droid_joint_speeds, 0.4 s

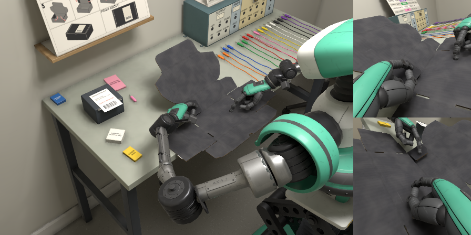R joints 36 69 -48 126 70 -40 11, 414 -117 847, -5 28 -96, 76 63 15, 0, tips 33 77 95, 29 110 121, 5 40 64, -10 37 59, -22 37 55. L joints 58 55 -65 96 119 -37 -34, 511 91 861, -11 -52 -84, -65 68 -34, 0, tips 33 -78 94, 30 -110 121, 5 -40 64, -10 -38 59, -22 -37 55. Torso joints 230. Base. Camera -211 848 1862, 53 -50 -68, -69 -73 0

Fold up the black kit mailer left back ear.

[0.00, 0.00, 0.00, 0.00, 0.00, 0.00, 0.00, 1.00, 0.000, 0.000, 0.000, 0.000, 0.000, 0.000, 0.000, 0.000, 0.000, 0.000, 0.000, 0.000, 0.000, 0.000, 0.000, -0.11, 0.43, 0.21, 0.33, 0.25, -0.08, -0.01, 1.00, 0.000, 0.000, 0.000, -0.003, 0.000, 0.000, 0.000, 0.000, 0.000, 0.000, 0.000, 0.000, 0.000, 0.000, 0.000, 0.000, 0.000, 0.000, 0.000]
